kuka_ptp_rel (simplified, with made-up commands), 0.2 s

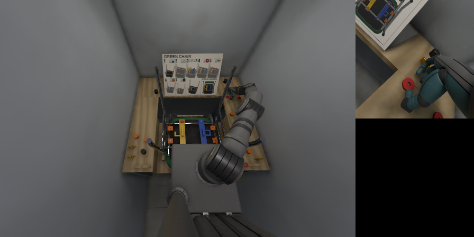R joints 37 84 10 38 31 40 -62, 612 -249 155, -4 13 -99, 99 12 -2, 25, tips 13 13 90, 13 66 91, 5 36 62. Torso joints 580. Base. Head 0 62. Camera 4 158 913, 47 0 -88, 0 -100 0

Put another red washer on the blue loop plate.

PTP_REL {A1 -0.10, A2 1.30, A3 0.13, A4 -1.08, A5 -0.02, A6 -0.18, A7 -0.21}
GRIP(23.3)
SET_thumb({thumb_x 0.0, thumb_y 1.9, thumb_z 0.0})
SET_index({index_x 0.1, index_y -2.9, index_z 0.0})
